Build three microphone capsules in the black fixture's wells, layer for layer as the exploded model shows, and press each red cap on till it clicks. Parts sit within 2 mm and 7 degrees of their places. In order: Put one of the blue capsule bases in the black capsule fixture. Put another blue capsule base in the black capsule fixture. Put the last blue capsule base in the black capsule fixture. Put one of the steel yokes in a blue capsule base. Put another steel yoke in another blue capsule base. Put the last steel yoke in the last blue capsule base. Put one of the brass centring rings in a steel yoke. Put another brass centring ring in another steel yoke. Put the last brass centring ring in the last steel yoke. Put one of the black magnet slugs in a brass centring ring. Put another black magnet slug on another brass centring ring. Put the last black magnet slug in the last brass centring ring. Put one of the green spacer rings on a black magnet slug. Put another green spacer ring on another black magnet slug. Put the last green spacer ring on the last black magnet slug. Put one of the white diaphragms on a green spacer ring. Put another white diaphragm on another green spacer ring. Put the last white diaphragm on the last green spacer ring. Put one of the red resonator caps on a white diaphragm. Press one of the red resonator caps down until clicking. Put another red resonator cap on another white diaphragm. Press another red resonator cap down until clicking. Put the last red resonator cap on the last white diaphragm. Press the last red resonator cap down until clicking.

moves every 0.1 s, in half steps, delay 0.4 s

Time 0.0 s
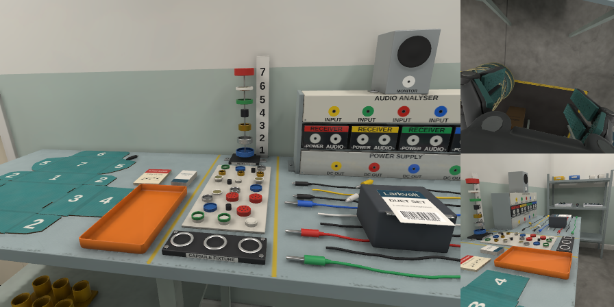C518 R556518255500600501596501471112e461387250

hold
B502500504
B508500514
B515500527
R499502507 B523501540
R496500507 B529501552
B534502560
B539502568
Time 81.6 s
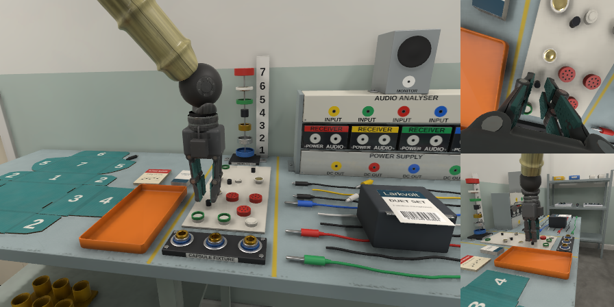C518 R486566389500600500599500483014e415419354

R500504500
hold
hold
R500498500500500500494
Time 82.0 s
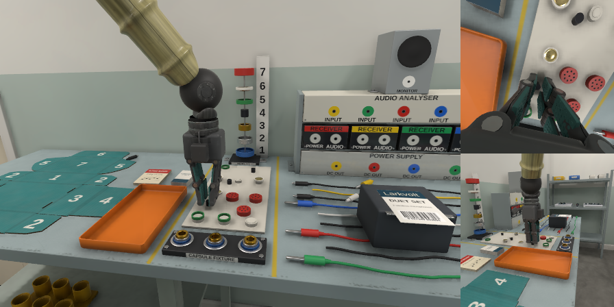C518 R486569389500600500599500483013e417419355

hold
hold
hold
hold
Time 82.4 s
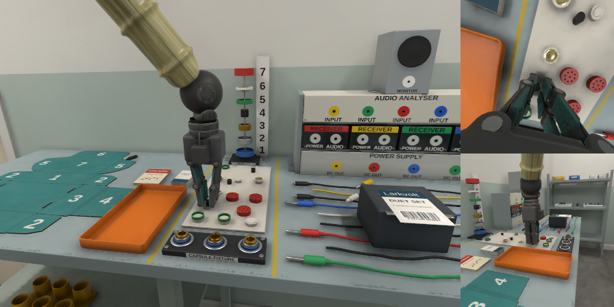C518 R487569389500600500599500483013e417420355

hold
R499480499
R496462493
R484462465
R473474433e488454463
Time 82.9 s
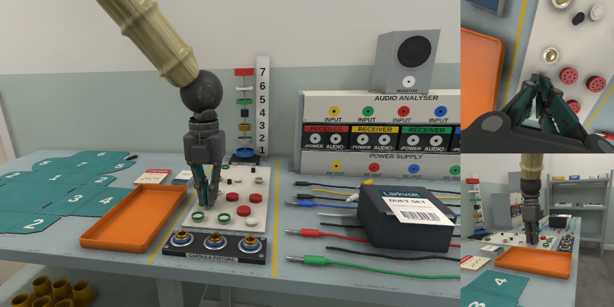C518 R487569389500600500599500483007e417420355

R466484414e496448460
R464488410
R470492430
R482496458
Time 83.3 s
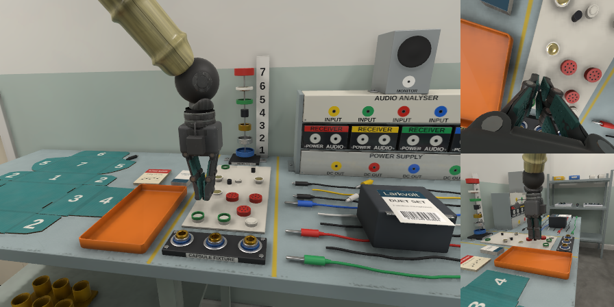C518 R484563384500600500599500483007e414415352

R493500482
hold
hold
R499498501
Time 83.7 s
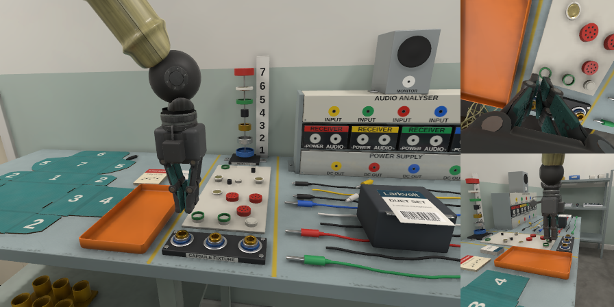C518 R478561368500600501599500483007e413405344

hold
hold
hold
R500500486
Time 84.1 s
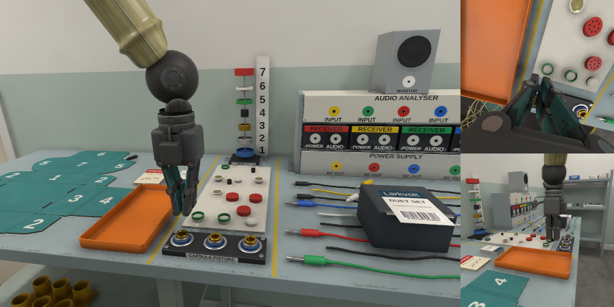C518 R477561366500600500599500483007e413405343

R499500469e520484491
R501502459
R499504455
R499506460
R498506470
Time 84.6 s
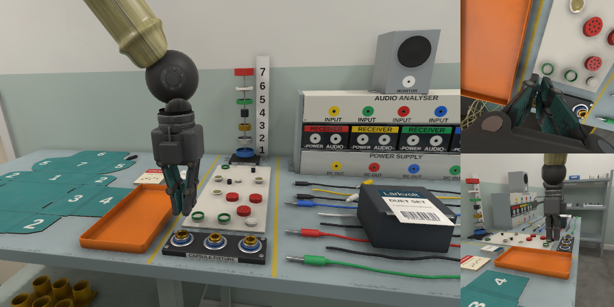C518 R477561365500600500599500483007e413404343

R500508483
R501508493
R500510497e516500504
R499510499
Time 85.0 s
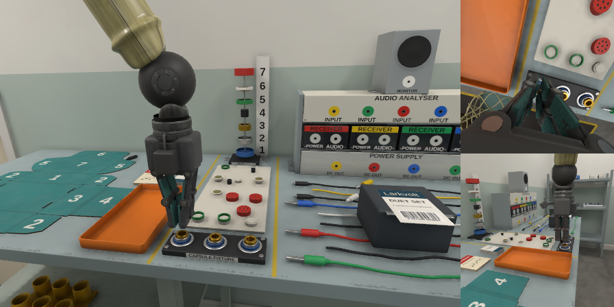C518 R477562357500600500599500483007e419401341

R500510500
R500510500
hold
hold
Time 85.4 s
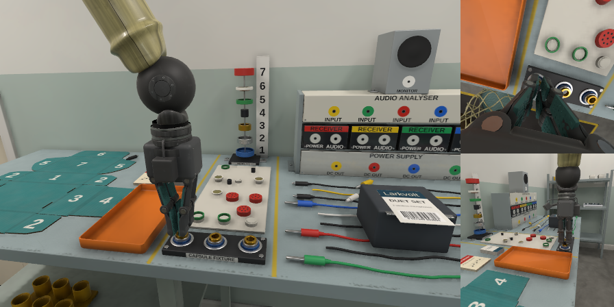C518 R477564354500600500599500483007e422400342

hold
R497500500500500500506
hold
R500500500
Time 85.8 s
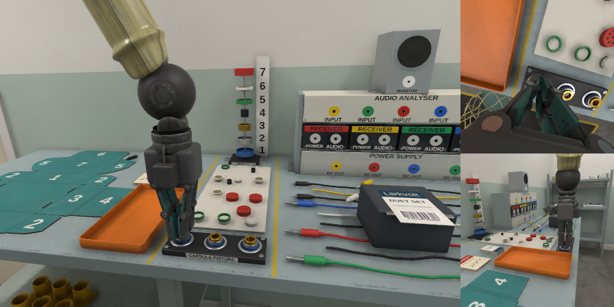C518 R477566354500600500599500483007e424401343

hold
hold
hold
R500486500
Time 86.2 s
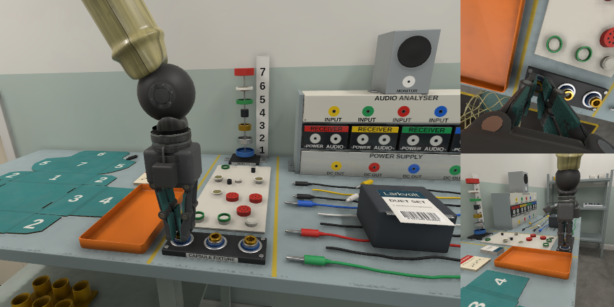C518 R477566354500600500599500483013e424401343

R500474503500500500513
R505476515501502499500
R509486534
R519494555500502500500e479522516
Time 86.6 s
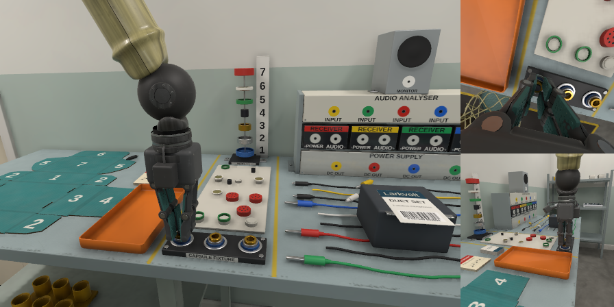C518 R477566354500600500599500483013e424401343

R525496572e483532523
R527498582500502500500e486538529
R528498589500504500500e489542531
R530500593e496544533
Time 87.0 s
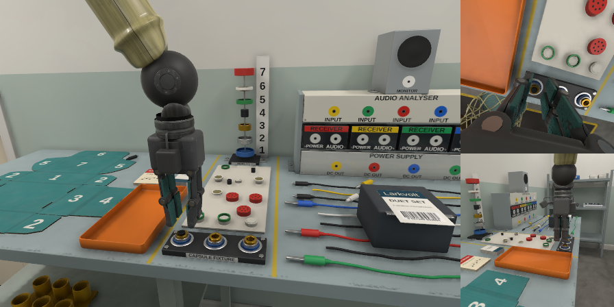C518 R479561359500600500598500482026e418401341

R533500593500502500500e502544532
R531502594e508544532
R531504591503502500500e512544534
R528508586503504500500e516544532
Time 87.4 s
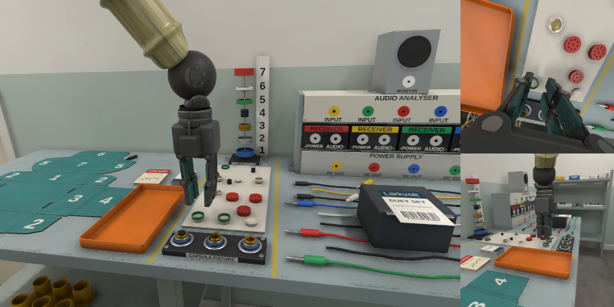C518 R485561378500600500598500480026e415409347

R525512577e518544531
R521516565501502499500e517540525
R516516549501502499500
R510512532
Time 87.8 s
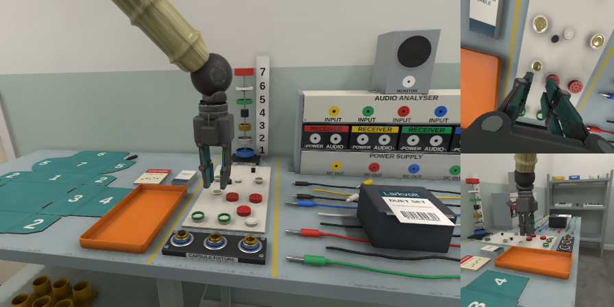C518 R492562398500600499598500478026e416420355

R505506518503502500500
R502502507
hold
hold
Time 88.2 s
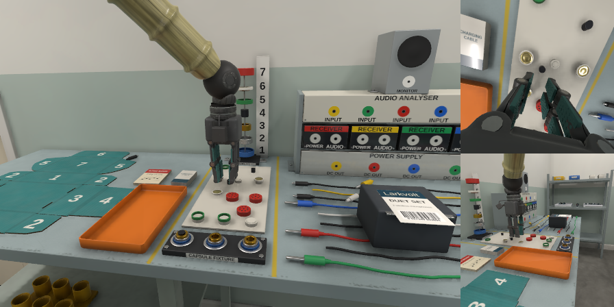C518 R497565411500600499597500477026e419429361

hold
hold
R499502499500500500490
R499508499
R500510500
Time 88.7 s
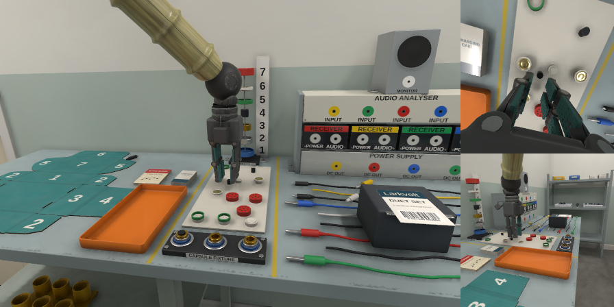C518 R497566413500600500597500476026e420431362

R500510500
R499510499
R499508499
R499504499
R500502500
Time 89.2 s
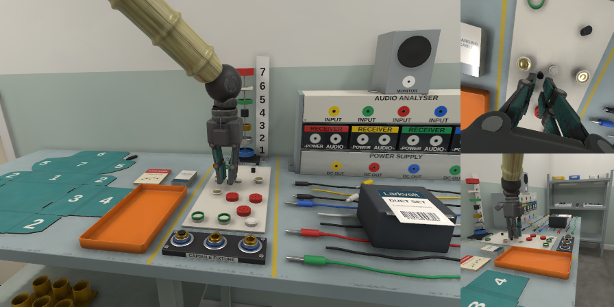C518 R497567413500600500597500476016e420432362

R500500500500500500494
hold
hold
hold
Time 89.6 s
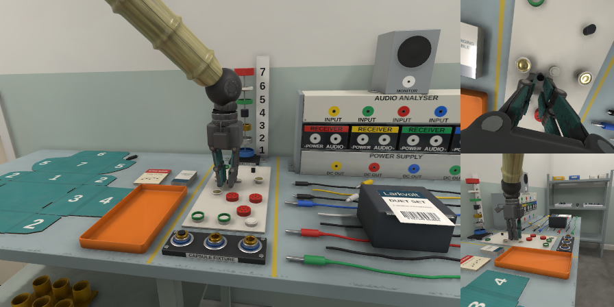C518 R497569413500600500597500476016e420433363

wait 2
R499480499
R499462496
R498462482500498500500e495470485
R495474465e498466482
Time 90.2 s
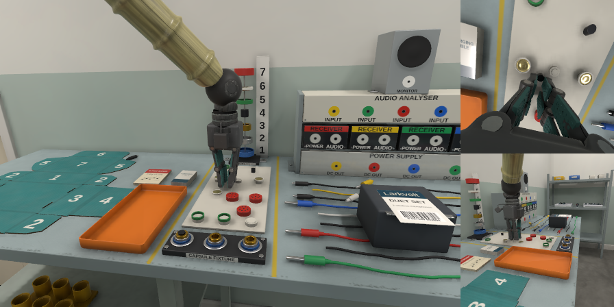C518 R497569413500600500597500476012e420433363

R495486445500496500500e497462480
R492490428e495458476
R491492414499498499500e500456475
R490494407499498499500
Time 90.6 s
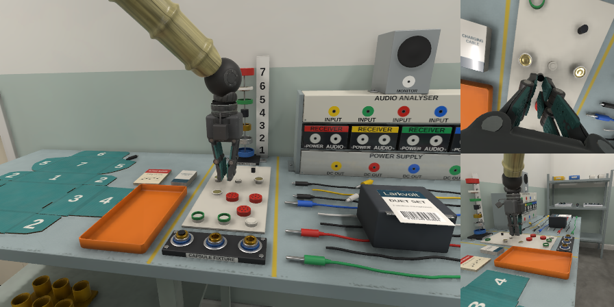C518 R497563410500600500597500477012e419429361

R490496407500496500500
R491498405e516456471
R494498411499498501500e522458474
R493498421497496500500e521464478
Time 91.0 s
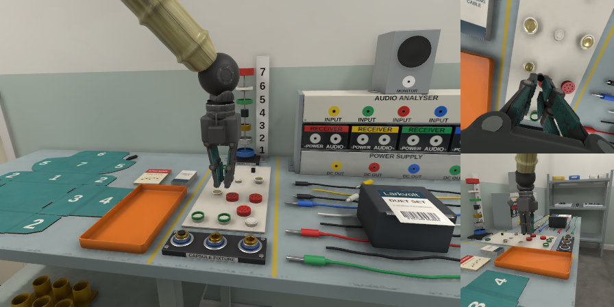C518 R495561394500600500598500479012e419420356

R492498434e518470481
R493500449500498500500e515480484
R498500465e510488490
R500498480e504494496
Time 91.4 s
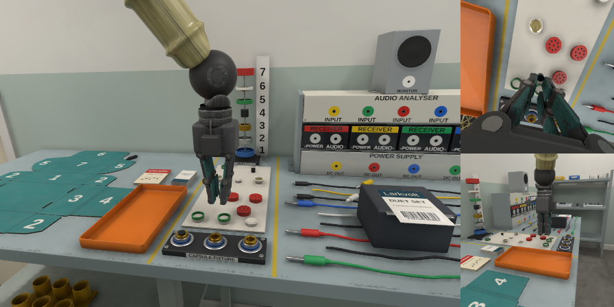C518 R494561374500600501598500481012e423410350

R498498493e501496499
R499500499497498500500e499500501
Re499502501
R500500500500500500500
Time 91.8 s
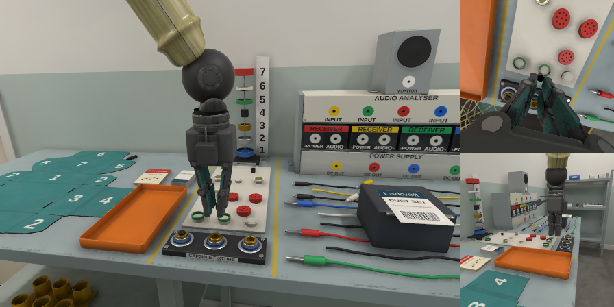C518 R493561364500600501598500482012e427404346

hold
R499498499
hold
hold
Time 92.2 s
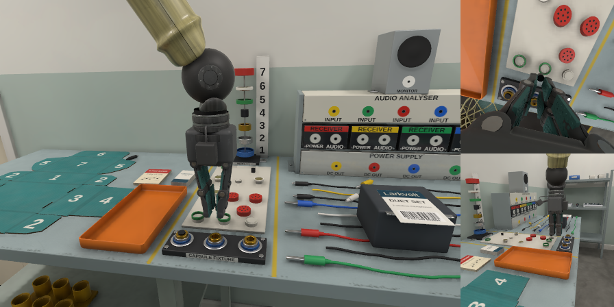C518 R493561364500600500599500483012e427404346

R500500480
R498500459
R496500441
R496502435
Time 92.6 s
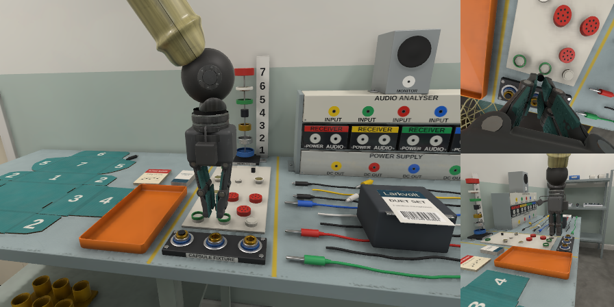C518 R492561364500600500599500483012e427404346

R496506443e544478484
R496508458e539484488
R498508476e527494495
R498506490e514500500
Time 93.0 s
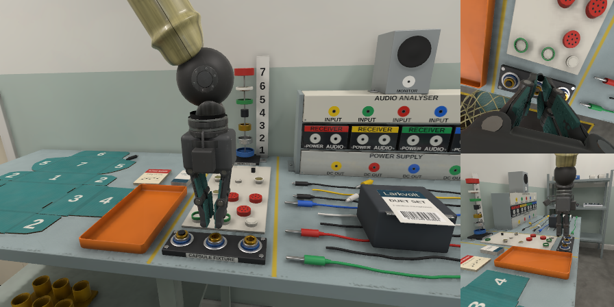C518 R492561354500600500599500483012e431401343

R499508496e510504504
R499510499e511506505
R500510500e511506505
R500510500500500500497e511506505
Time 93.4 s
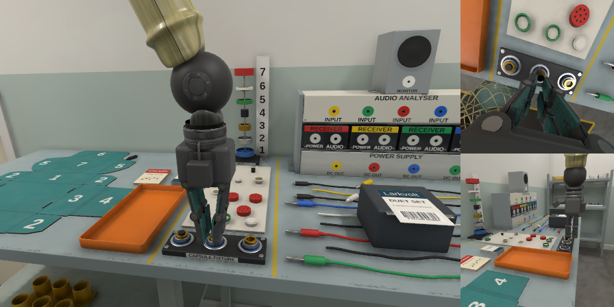C518 R492563347500600500599500483012e439397341

Re509506506
R499506499
hold
hold
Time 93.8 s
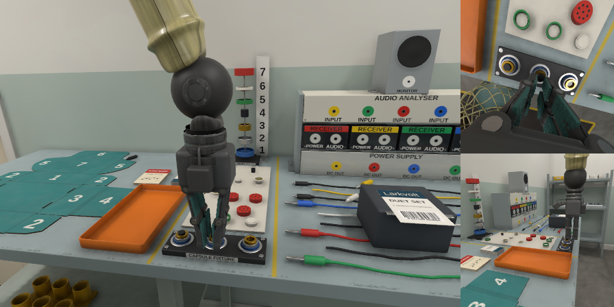C518 R492565347500600500599500483012e442397341

hold
hold
R499502499499500501505
hold
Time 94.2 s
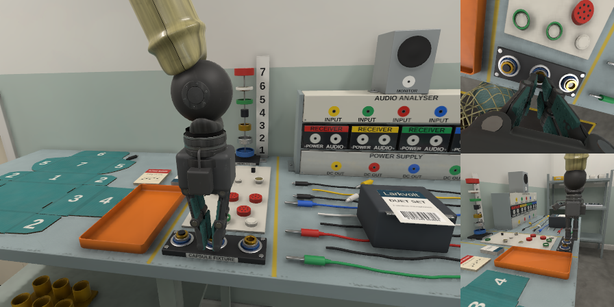C518 R492565347500600501599500483012e443398342

hold
hold
hold
hold
R500486500
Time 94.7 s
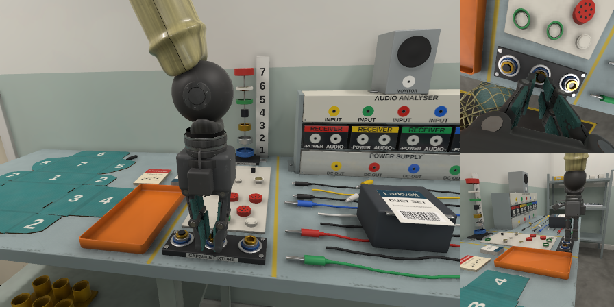C518 R491566347500600500599500483017e443398342

R500474503500500500509
R503476517
R508486538500498497500e465512508
R518494565
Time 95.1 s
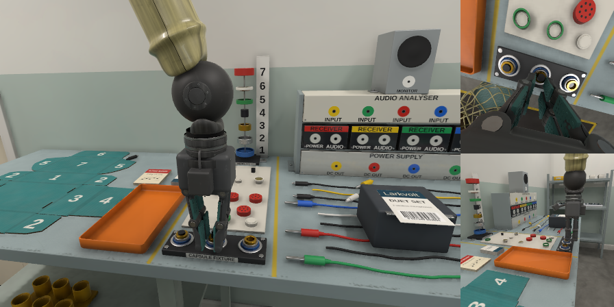C518 R491566347499600500599501483017e443398342

R524498584500498500500
R526498597e471544533
R526498603500498500500e479546533
R527500607e485548536
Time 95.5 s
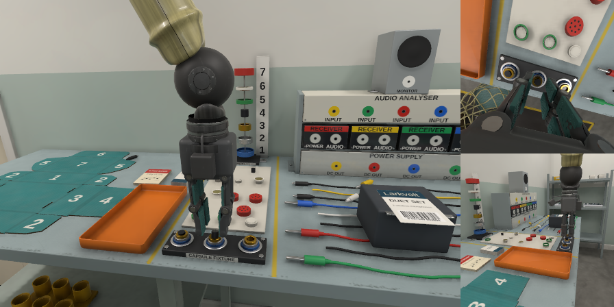C518 R493561353501600500599500484026e435398342

R529500608503498500500
R527500607503496500500
R527500604e505550532
R529500606e510550532
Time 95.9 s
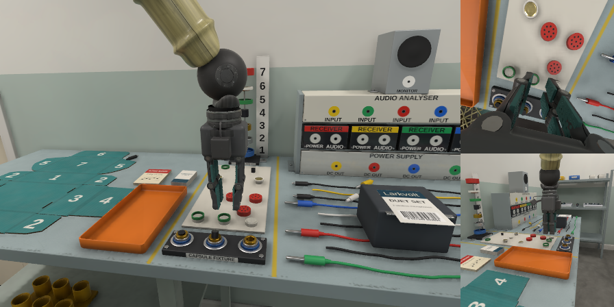C518 R499561374500600499599500485026e428408349

R530500607501498499500e516552532
R527502607e520554531
R527504607503498500500
R526508600503498500500
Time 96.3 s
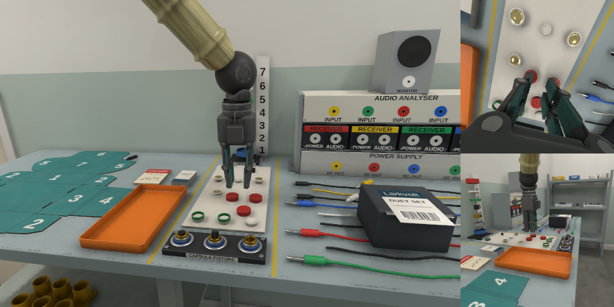C518 R505561397500600499599500487026e426420357

R526512591
R520516575503498500500e534546522
R515516556
R509510537503498500500
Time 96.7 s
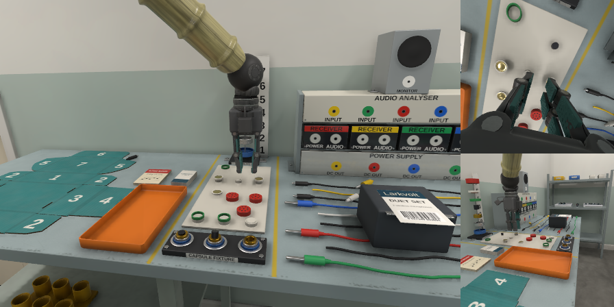C518 R511561421500600499599500488026e430432364

R506506520
R502502510
hold
hold
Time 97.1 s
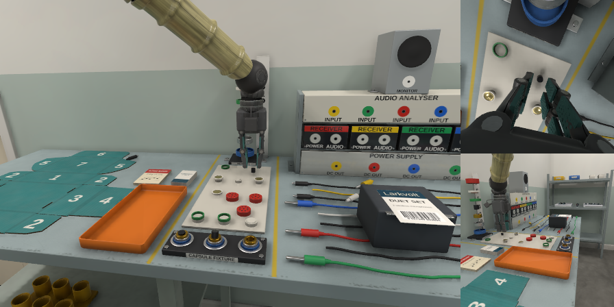C518 R516565436500600499599500489026e436443369

hold
hold
R501502499500500500487
R501506499
R501510499
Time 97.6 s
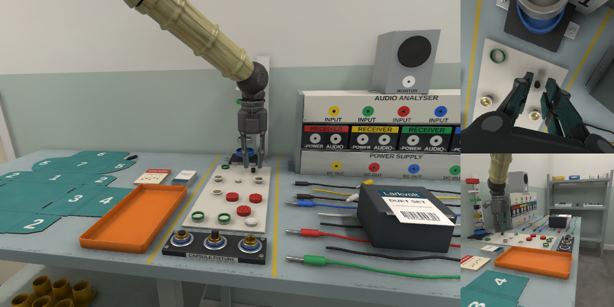C518 R516566438500600500599500490026e437446370

R499510499
R499510499
R499508499
hold
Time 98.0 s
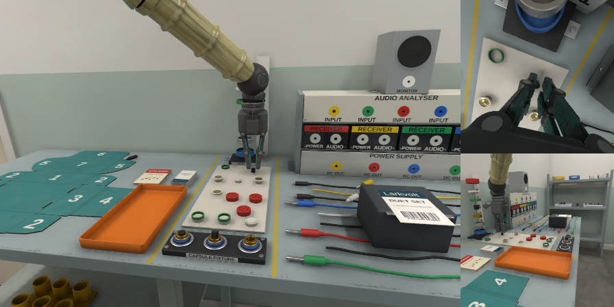C518 R516567438500600500599500490013e438446371

R500502500
R500500500500500500494
hold
R499498499
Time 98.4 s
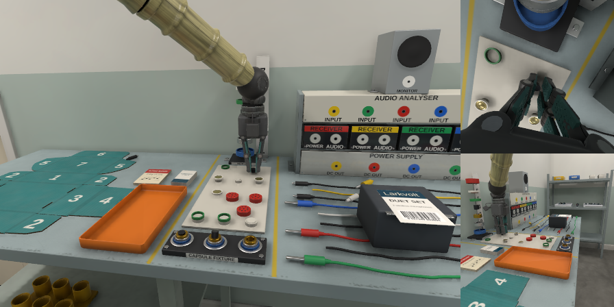C518 R516569437500600500599500490013e438448371

hold
hold
hold
R499478499
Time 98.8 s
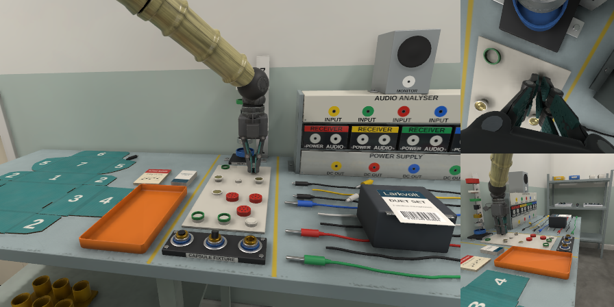C518 R516569438500600500599500490007e438448371

R499462496e498472490
R497462480
R495474462500502500500
R492484439
R492488420500502500500e481450479
R490490404e485442475
